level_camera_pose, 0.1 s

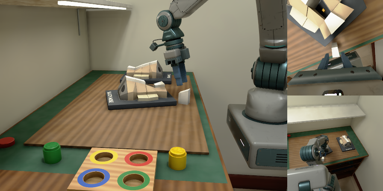R 140 239 945, 23 97 -10, 48 -2 88, 40. Base. Camera 334, 0 30 95, 100 0 0
R535560486523597490548498588040 B500500500

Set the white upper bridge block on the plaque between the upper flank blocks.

R536560486523597490541500591040
